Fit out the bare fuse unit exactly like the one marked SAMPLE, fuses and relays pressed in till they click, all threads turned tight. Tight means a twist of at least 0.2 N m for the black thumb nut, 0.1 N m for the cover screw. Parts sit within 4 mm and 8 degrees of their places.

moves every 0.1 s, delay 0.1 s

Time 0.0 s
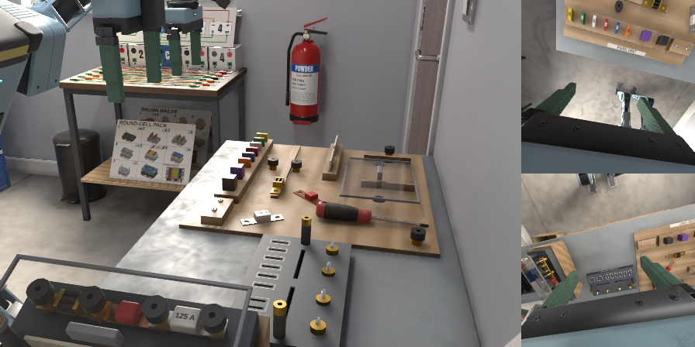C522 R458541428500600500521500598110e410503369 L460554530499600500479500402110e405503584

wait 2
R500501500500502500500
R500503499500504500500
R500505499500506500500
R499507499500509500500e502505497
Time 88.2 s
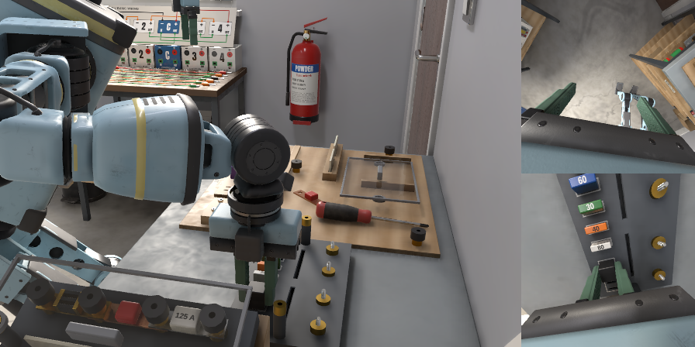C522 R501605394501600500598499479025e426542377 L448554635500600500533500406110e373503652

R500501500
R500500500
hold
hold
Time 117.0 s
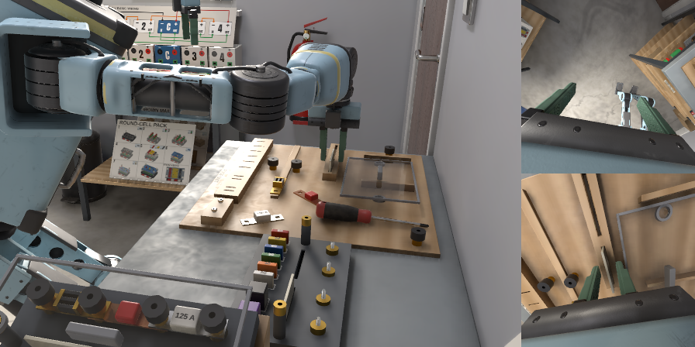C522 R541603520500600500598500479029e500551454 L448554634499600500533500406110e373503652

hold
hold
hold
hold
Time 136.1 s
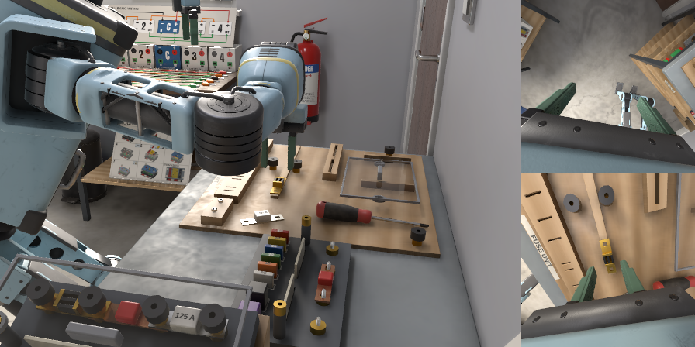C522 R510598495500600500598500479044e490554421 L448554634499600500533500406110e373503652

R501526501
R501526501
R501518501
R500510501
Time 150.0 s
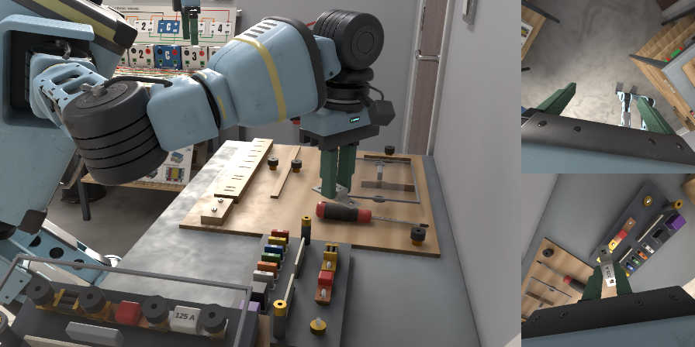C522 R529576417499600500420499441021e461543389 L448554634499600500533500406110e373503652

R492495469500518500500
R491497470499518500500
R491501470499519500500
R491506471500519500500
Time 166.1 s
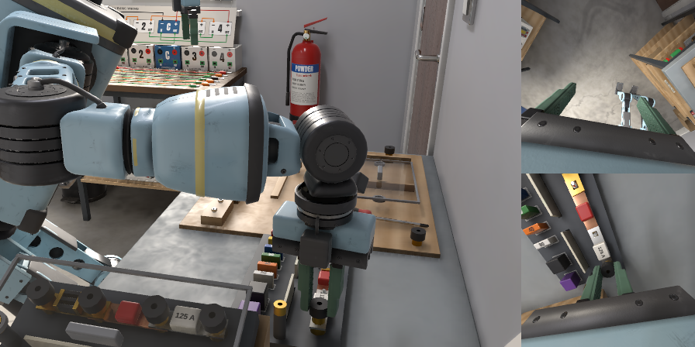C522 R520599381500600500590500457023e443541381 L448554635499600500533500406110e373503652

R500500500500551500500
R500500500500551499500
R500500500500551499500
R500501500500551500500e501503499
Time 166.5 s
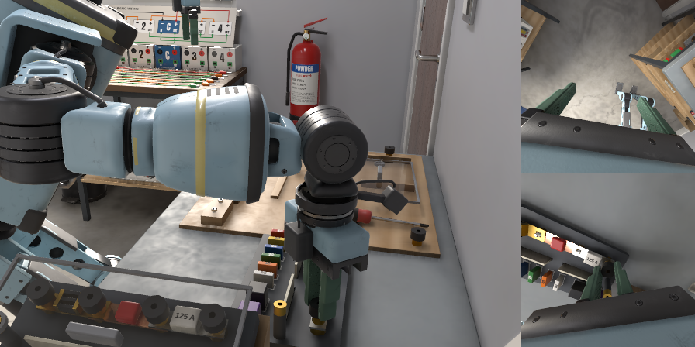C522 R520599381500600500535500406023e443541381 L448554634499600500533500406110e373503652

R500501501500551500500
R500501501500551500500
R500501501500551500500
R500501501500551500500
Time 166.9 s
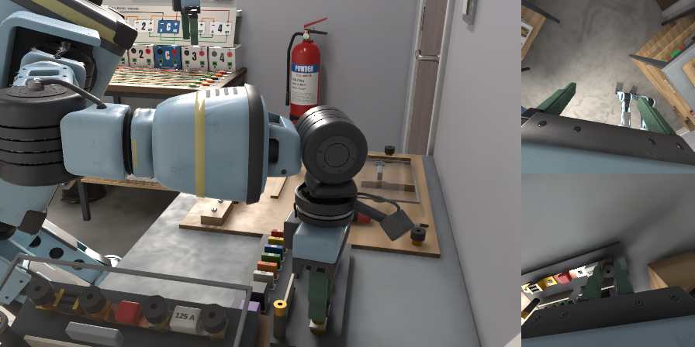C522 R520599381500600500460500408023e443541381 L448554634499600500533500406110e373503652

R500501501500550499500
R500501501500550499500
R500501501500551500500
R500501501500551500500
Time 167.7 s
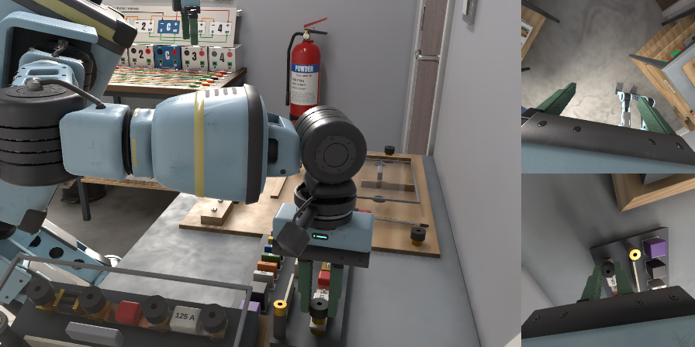C522 R520599381500600499406500535023e443541381 L448554634499600500533500406110e373503652

R501501501501551499500
R501501501500547499500
R501500501500530499500
hold
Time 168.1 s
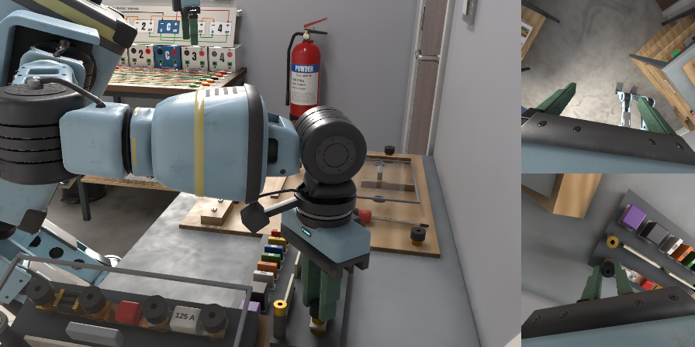C522 R520599381500600499455500589023e443541381 L448554634499600500533500406110e373503652

hold
hold
R501500501500477500511
R501500501501454500500
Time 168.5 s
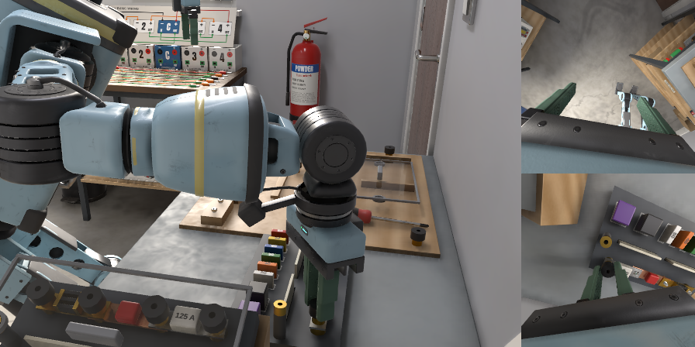C522 R520599381500600499464501593023e443541381 L448554634499600500533500406110e373503652

R501500501501445500500
R500500500500445500500e500502499
R500500499500445500500
R500500500500445500500
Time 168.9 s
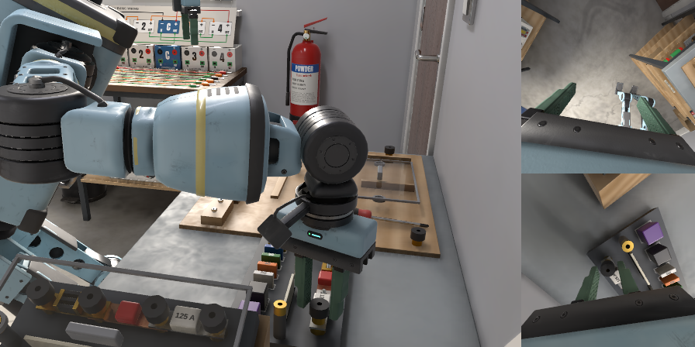C522 R520600382500600500410500545034e443541381 L448554635499600500533500406110e373503652

R500500500500445500500
R500500500500445501500
R500500500500445501500
R500500500500445500500
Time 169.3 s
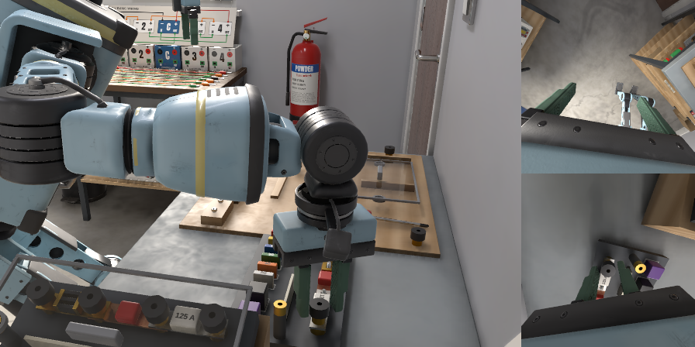C522 R520599382499600500407499464034e443541381 L448554634499600500533500406110e373503652

R500500499500445500500e499502499
R500500499500445500500
R500500500500445500500
R500500500500446501500
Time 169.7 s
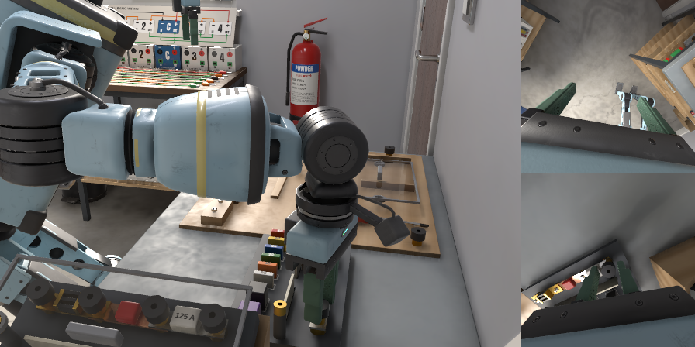C522 R520600381499600500463499407034e443541381 L448554634499600500533500406110e373503652

R500500500500446501500
R500500500500445500500
R500500500500445500500
R500500500500445501500
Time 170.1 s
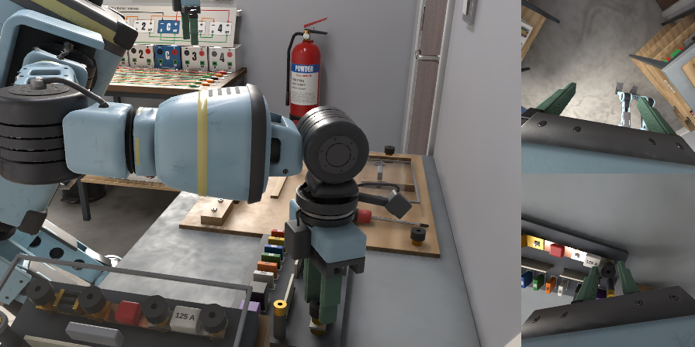C522 R521599381499600499542499409034e443541381 L448554634499600500533500406110e373503652

R500500500500445501500e500503500 Le500500501
R500500500500445500500
R501500501501445500500
R499501500500445501500
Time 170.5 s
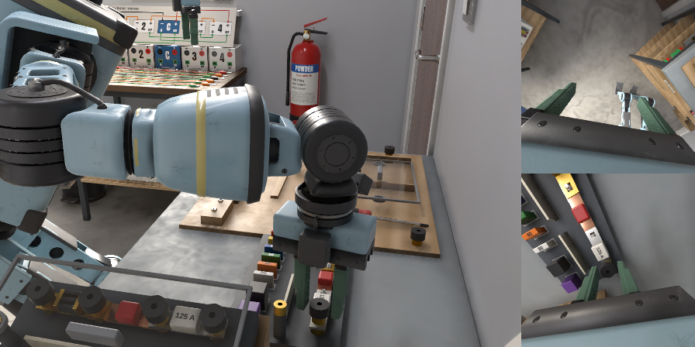C522 R521599381500600499595500470034e443541381 L448554634499600500533500406110e373503652

R500500500500445501500
R500500500500445501500
R500500500500445501500
R500500500500445500500
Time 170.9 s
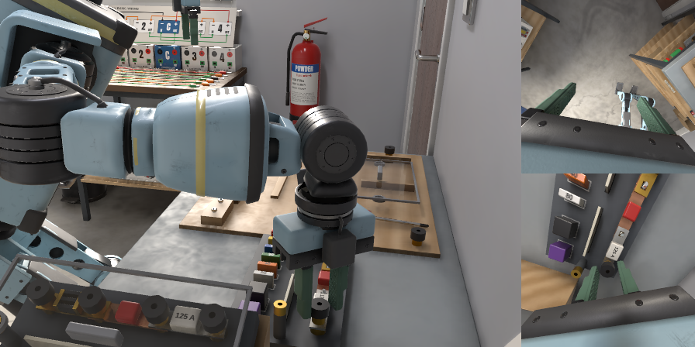C522 R520600381500600499587501549034e443541381 L448554634499600500533500406110e373503652

R500500500500445500500e500502499
R500500500500449501500 Le499497499
R501500500500468500500
R500500500500489500500
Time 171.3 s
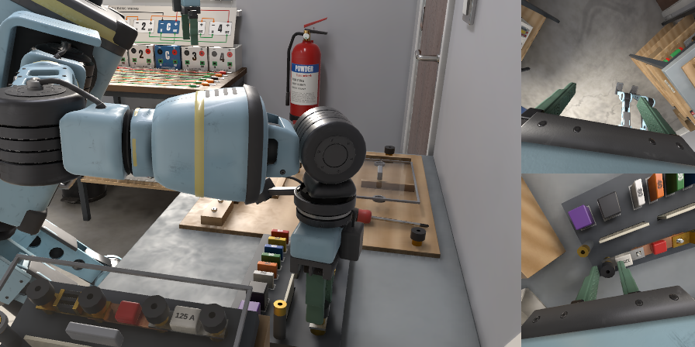C522 R520600382500600499525501597034e443541381 L448554635499600500533500406110e373503652

hold
R500500500500500500500
hold
R500500500
R500500500500504500487
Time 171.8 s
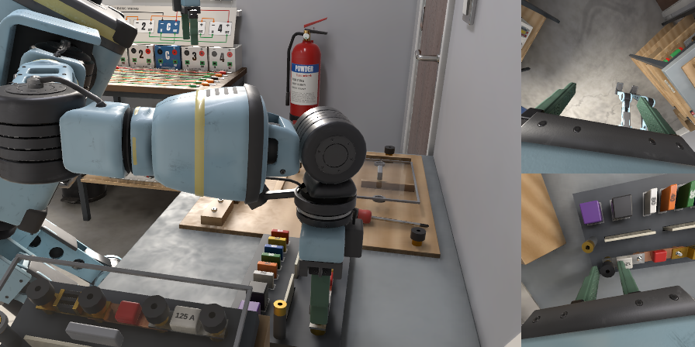C522 R521600381500600499515501599034e443541381 L448554634499600500533500406110e373503652

R500500500500523500500
R500500500500543500500e500503499
R500500501501553499500
R500500501501555499500
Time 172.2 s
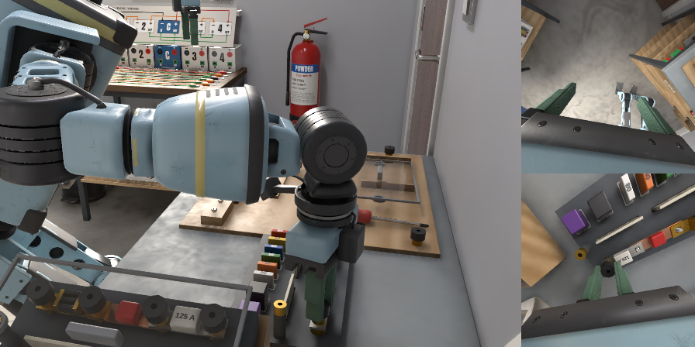C522 R520600381500600499555501583023e443541381 L448554634499600500533500406110e373503652

R500500501500555499500
R500500501500555499500
R500500501501555499500
R501500501501555499500
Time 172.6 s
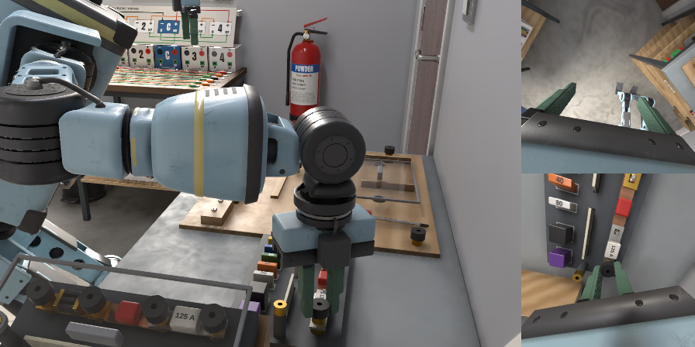C522 R520600381500600499599500516023e443541381 L448554634499600500533500406110e373503652

R501500501501555499500
R501500501501555499500e500503499
R501500501500555499500
R501500501500555498500
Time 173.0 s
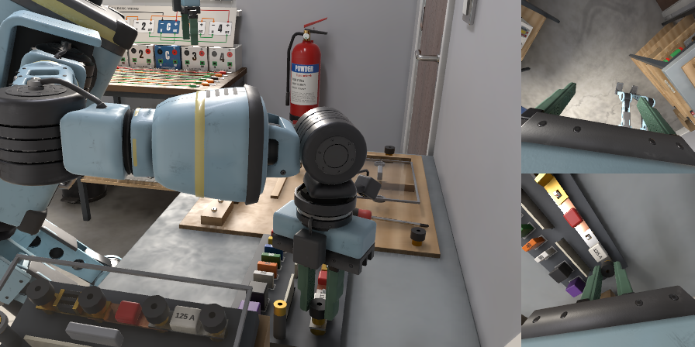C522 R520600381500600499579500438023e443541381 L448554634499600500533500406110e373503652

R501500501500554498500
R501500501500554499500
R501500501500555499500
R501500501500555498500
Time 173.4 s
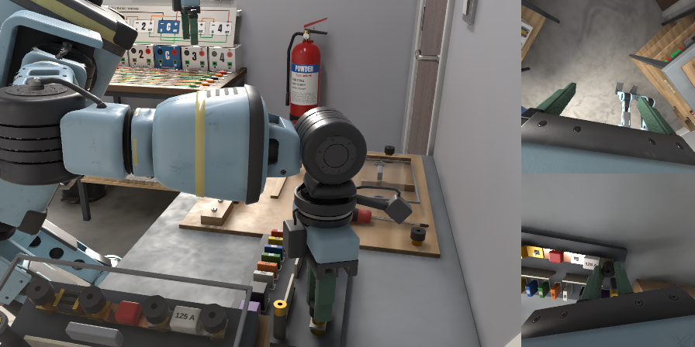C522 R520600381499600499509499400023e443541381 L448554634499600500533500406110e373503652

R501500500500555498500
R501500500500555499500e500502499
R501500500500555499500
R501500500500555499500
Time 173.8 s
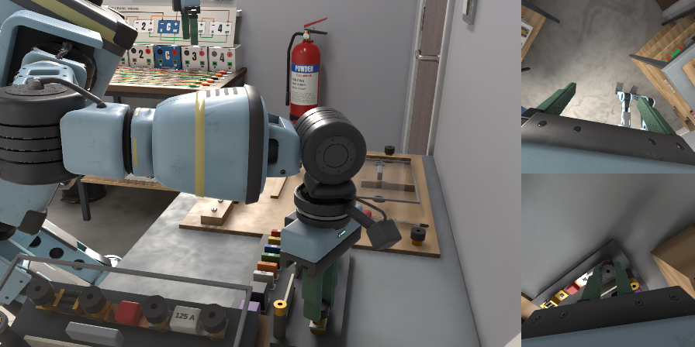C522 R520600381500600499433499426023e443541381 L448554635499600500533500406110e373503652

R501500500500555499500
R501500500500555499500
R501500500500555499500
R501500500500555499500
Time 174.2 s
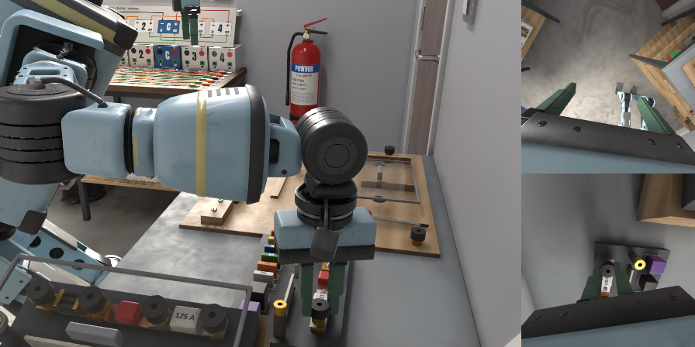C522 R520600381499600499400499499023e443541381 L448554634499600500533500406110e373503652

R501500500500555498500e499502499 Le500500501
R501500500500555498500
R500500500500555499500
R500500500500551499500
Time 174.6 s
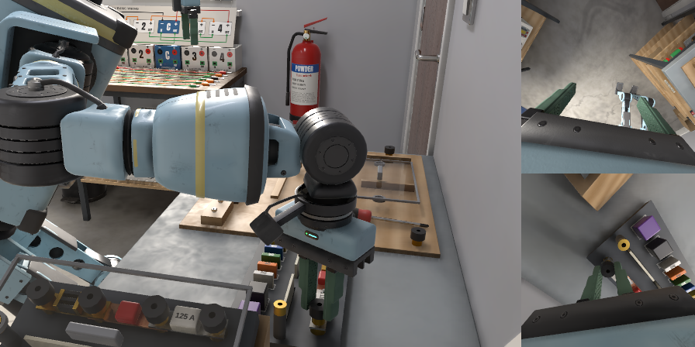C522 R520600381500600499431500572023e443541381 L448554634499600500533500406110e373503652

R500500500500532499500
R500500500500512499500
hold
hold
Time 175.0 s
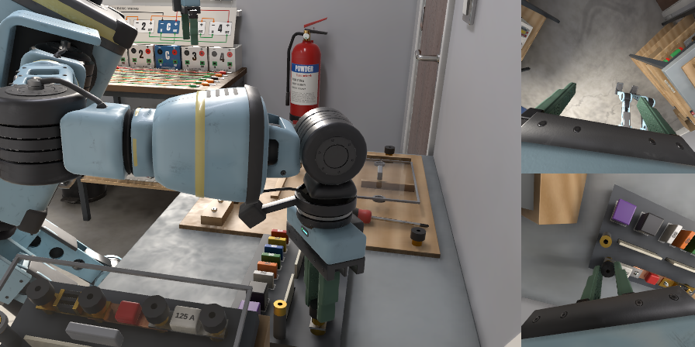C522 R520600381500600499464501593023e443541381 L448554634499600500533500406110e373503652

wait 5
R500500500500477500511
R500500500500454501500
R500500500500446501500
R500500500500445500500
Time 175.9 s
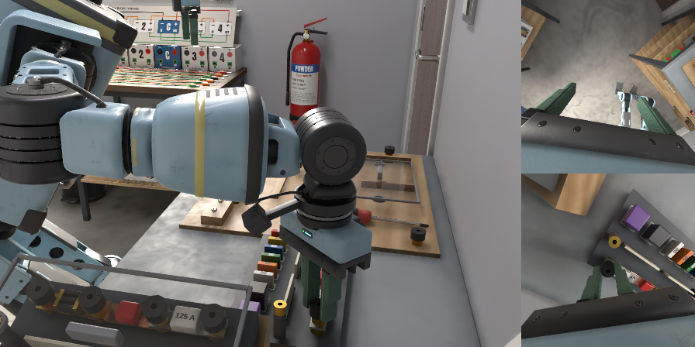C522 R520600381500600499435500576023e443541381 L448554634499600500533500406110e373503652

R500500500500445500500e499502499
R500500500499445501500
R500500500499445501500
R500501500500445501500
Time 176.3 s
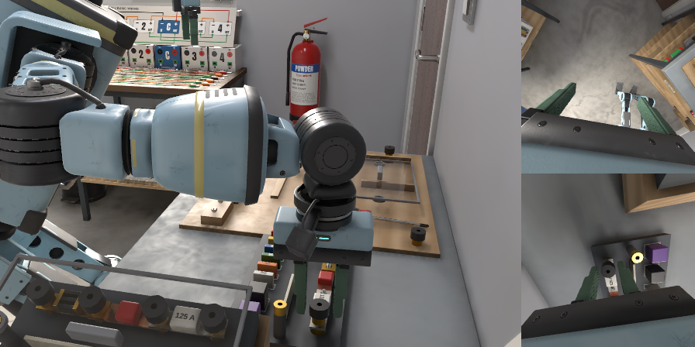C522 R520600381500600499400500505034e443541381 L448554634499600500533500406110e373503652

R500500500500445500500
R500500500500445500500
R500500500500445501500
R500500500500445501500e501503499
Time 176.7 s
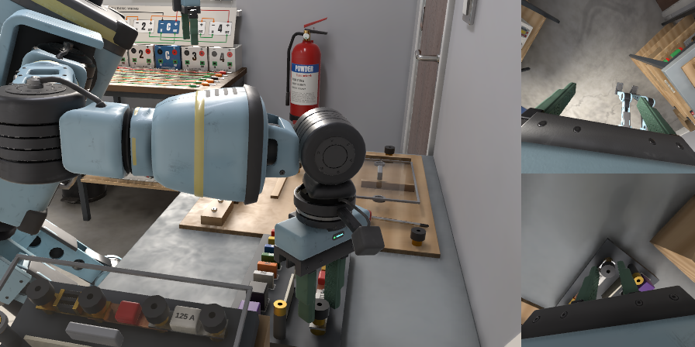C522 R520600381500600499429500430034e443541381 L448554634499600500533500406110e373503652

R500500500500445501500
R500500500500445500500
R499500500500445500500
R500500500500445500500
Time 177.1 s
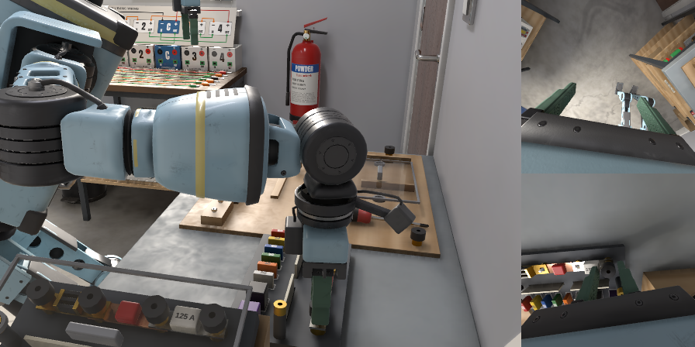C522 R520600381500600499503499400034e443541381 L448554634499600500533500406110e373504652

R500500500500445501500
R500500500500446501500
R500500500500446500500
R500500500500445500500
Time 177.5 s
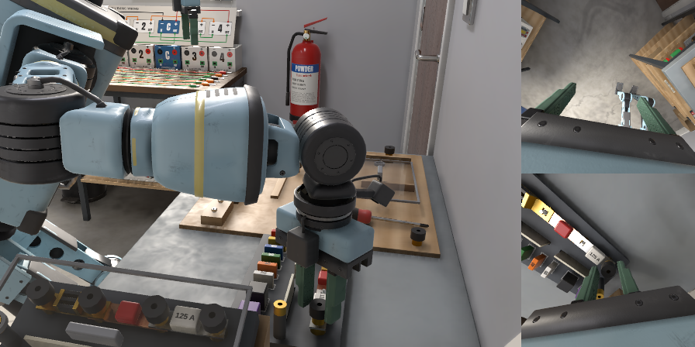C522 R520600381500600500575500434034e443541381 L448554634499600500533500406110e373503652

R500500500499445501500e501503499
R500500500499445501500
R501500500500445500500
R500500500500445501500
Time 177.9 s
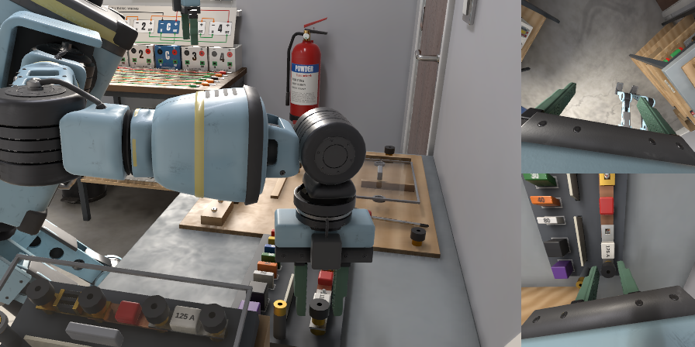C522 R520600381500600499599500510034e443541381 L448554634499600500533500406110e373504652

R500500500500445501500
R500500500500445501500
R500500500500445500500
R500500500500449500500
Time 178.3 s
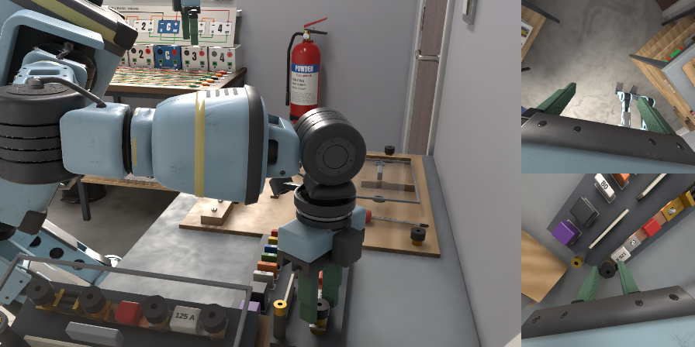C522 R520600381500600499560501580034e443541381 L448554634499600500533500406110e373504652

R500500500500468501500
hold
R500500500500498500500
hold
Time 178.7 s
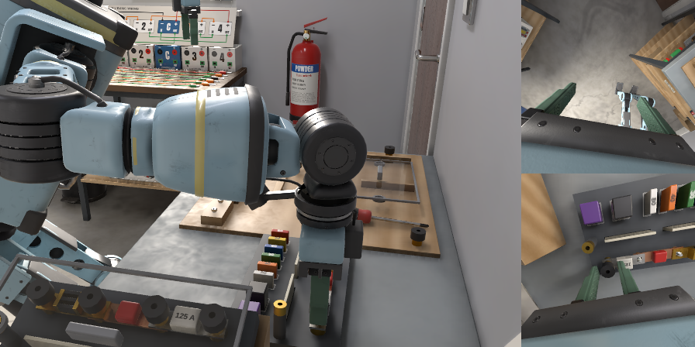C522 R520600381500600500515500599034e443541381 L448554634499600500533500406110e373504652

hold
R500500500500523500487
R500501500500546500500
R500501500500555500500
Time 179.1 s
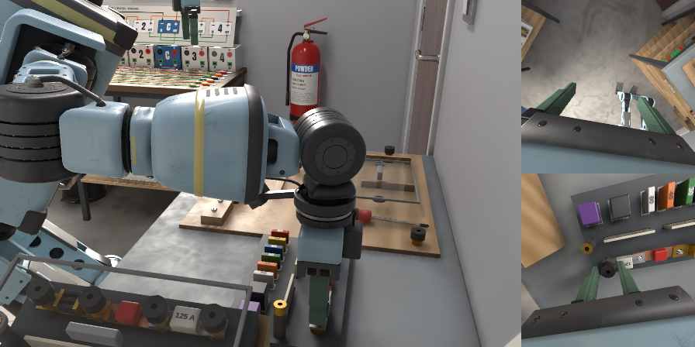C522 R520600381500600500527500596031e443540381 L448554634499600500533500406110e373504652

R500500500500555500500
R500501500500555499500
R500501500500555499500
R500500500500555500500
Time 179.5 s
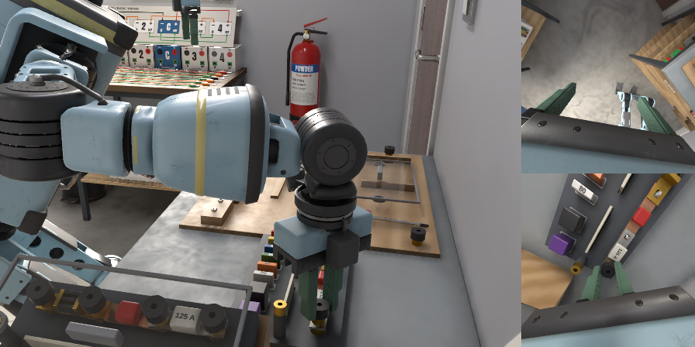C522 R520600381500600500589500545024e443540381 L448554634499600500533500406110e373504652

R500500500500555500500
R500500500500555499500e499502499
R500500500500555499500
R500500500500555499500
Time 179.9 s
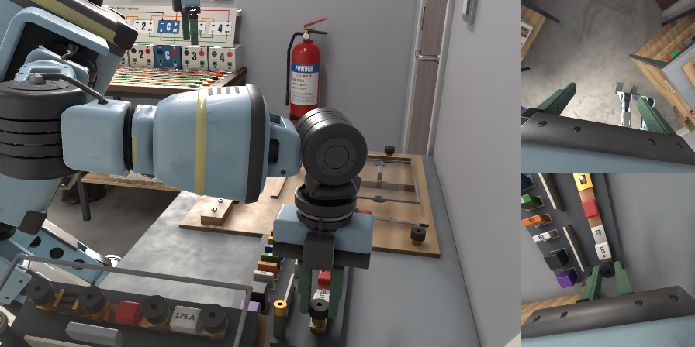C522 R520600381500600499594500466024e443540381 L448554634499600500533500406110e373504652

R500500500500555499500
R500500500500555499500
R500500500500555499500
R500500500500555499500
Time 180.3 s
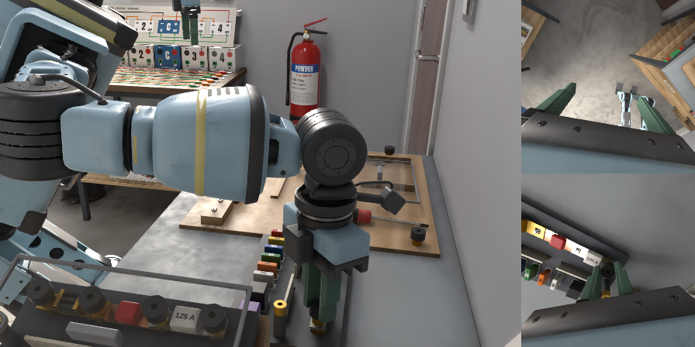C522 R520600381500600500539500408024e443540381 L448554634499600500533500406110e373504652

R500501500500555499500
R500501500500554499500e499502499
R500501500500554500500
R500501500500555500500
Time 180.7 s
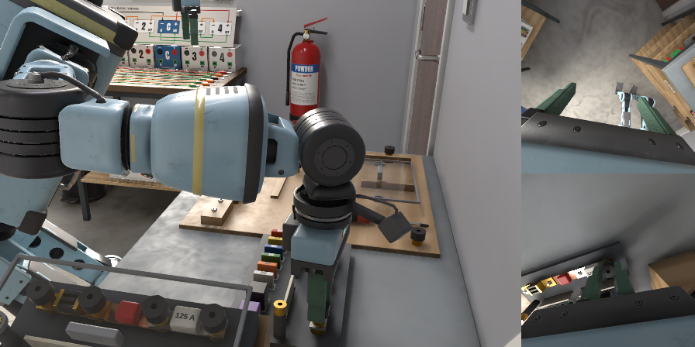C522 R520600381501600500459500409024e443540381 L448554635499600500533500406110e373504652

R500501500500555500500
R500501500500555499500
R500501500500555499500
R500500500501555499500
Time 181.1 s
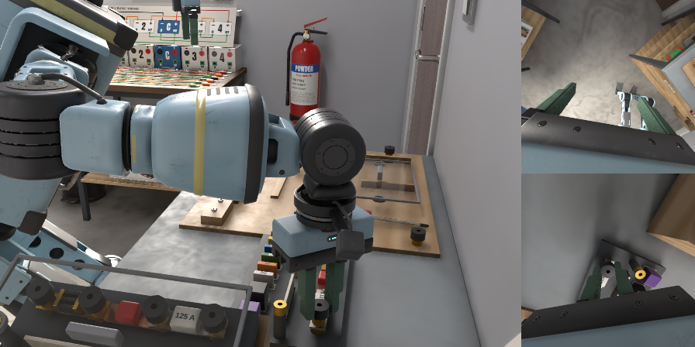C522 R520600381500600499405500468024e443540381 L448554635499600500533500406110e373504652

R500500500501555500500e499503499
R500500500501555500500
R500500500500555499500
R500500500500555499500
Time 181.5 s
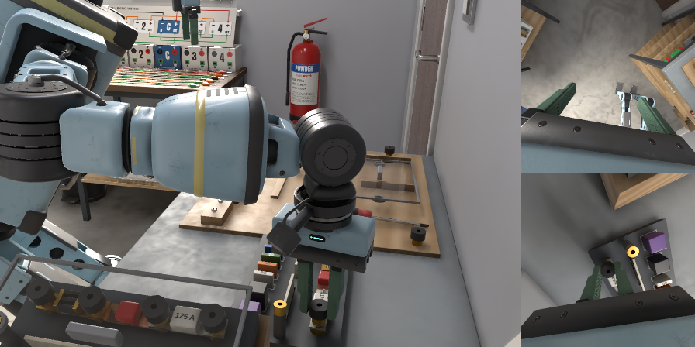C522 R520600381500600500412500548024e443540381 L448554634499600500533500406110e373503652

R500500500500551500500
R500500500500532500500
R500500500500512500500
hold
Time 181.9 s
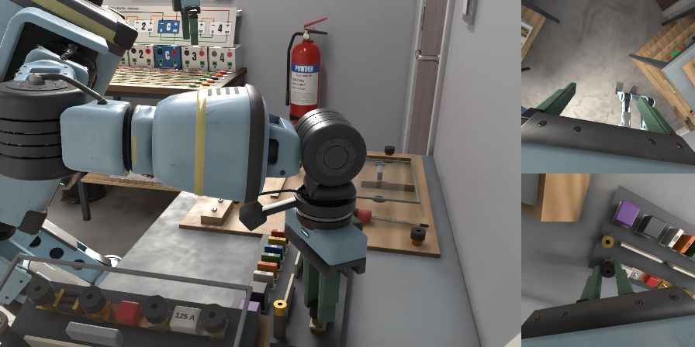C522 R520600381500600499462501592024e443540381 L448554634499600500533500406110e373503652

hold
R500500500500477500510
R500500500500454500500
R500500500500446500500
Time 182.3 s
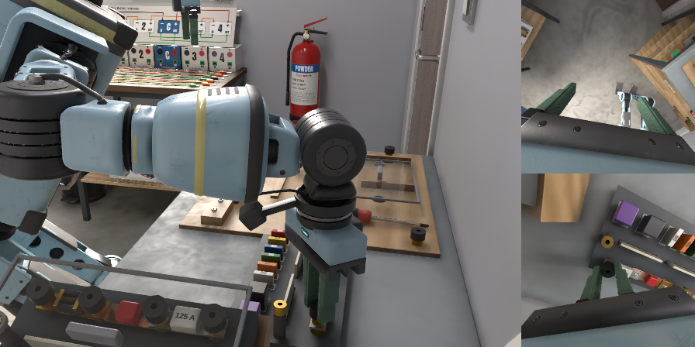C522 R520600381500600499452501588026e443540381 L448554634499600500533500406110e373503652

R500500500500445501500
R500501500500445501500e500504499
R500500501500445500500
R500500501500445500500
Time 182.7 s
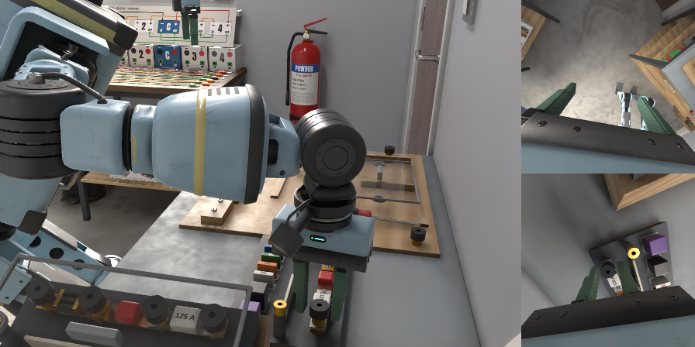C522 R520600381500600500403500525034e443540381 L448554635499600500533500406110e373503652

R500500500500445501500
R500500500500445501500
R500500500500445501500
R500500499500445500500
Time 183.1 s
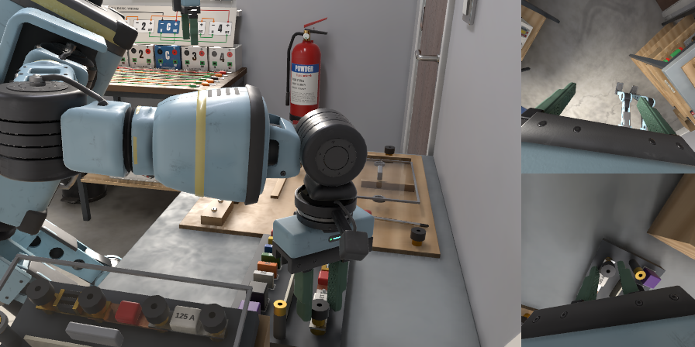C522 R520600382499600500416499446034e443540381 L448554634499600500533500406110e373503652

R500500500500445500500
R500500500500445501500
R500500500500445501500
R500500500500445501500e499503499
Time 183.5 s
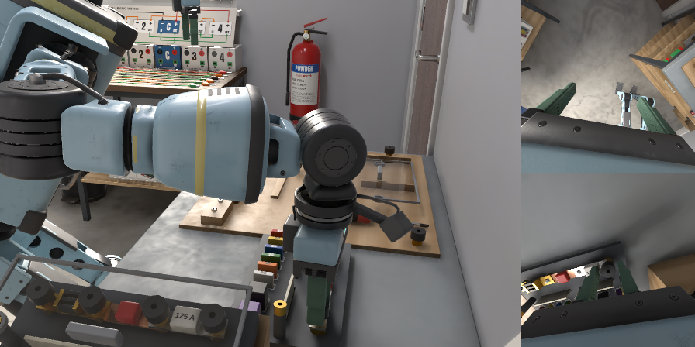C522 R520600381499600500483499401034e443540381 L448554634499600500533500406110e373503652

R500500500500446500500
R500500500501445500500
R500500499500445501500
R500500500500445501500
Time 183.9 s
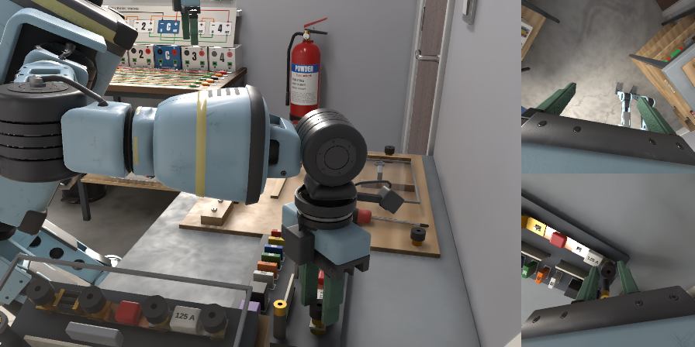C522 R520600381499600499560500420034e443540381 L448554634499600500533500406110e373503652

R500500500500445501500
R500500500500445500500
R500500500500445500500
R500500500500446501500
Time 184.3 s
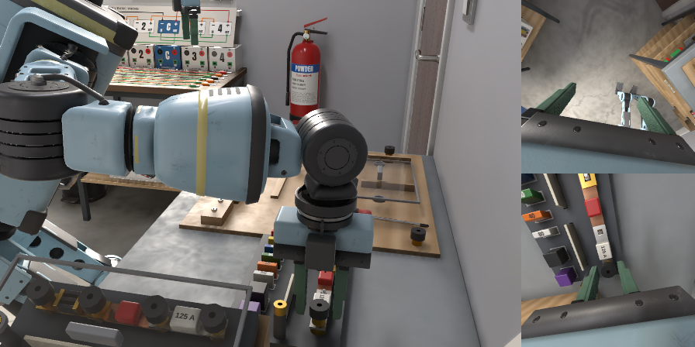C522 R520600381499600499600500490034e443540381 L448554634499600500533500406110e373503652

R500500500500446501500e500503499
R500500500500445501500
R501500500500445500500
R500500500500445501500
